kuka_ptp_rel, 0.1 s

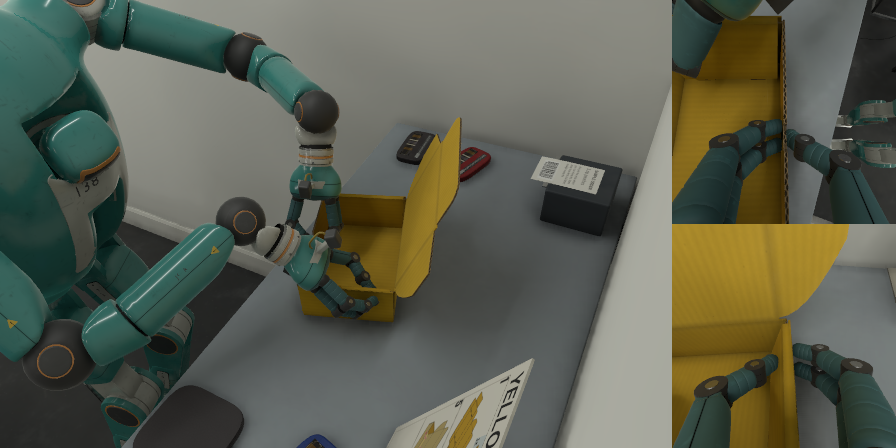R joints 46 23 -36 96 4 -72 141, 613 -91 54, 76 5 -64, 3 -100 -4, 12, tips 0 -13 141, 12 16 143, -12 16 144. L joints 64 35 -50 85 80 -74 49, 498 16 44, -1 -47 -88, -100 3 -1, 0, tips 0 7 143, 12 -8 145, -12 -7 145. Torso joints 474. Base. Camera 741 -689 759, -20 72 -67, 98 20 -8

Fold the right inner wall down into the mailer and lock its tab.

R: PTP_REL {A1 -0.33, A2 -0.05, A3 -0.79, A4 -0.20, A5 -2.29, A6 0.73, A7 0.31}
R: GRIP(0.0)
R: SET_thumb({thumb_x 0.0, thumb_y 2.8, thumb_z -0.8})
R: SET_index({index_x 0.0, index_y -2.3, index_z -0.5})
R: SET_middle({middle_x 0.0, middle_y -2.2, middle_z -0.3})
L: PTP_REL {A1 0.04, A2 -0.03, A3 -0.01, A4 -0.05, A5 0.00, A6 -0.01, A7 0.00}
